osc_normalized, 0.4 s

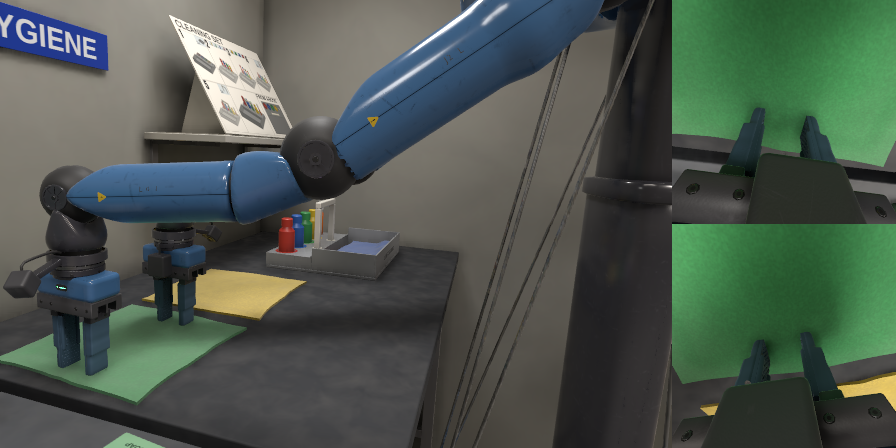R 627 19 16, 0 0 -100, 96 -28 0, 34. L 680 197 16, 0 0 -100, -96 28 0, 39. Base. Camera 312 745 312, 6 -98 -17, -100 -7 4

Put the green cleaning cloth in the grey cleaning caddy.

[0.000, 0.000, 0.000, 0.000, 0.000, 0.000, 0.27, 0.000, 0.000, 0.000, 0.000, 0.000, 0.000, 0.27, 0.000, 0.000, 0.000]
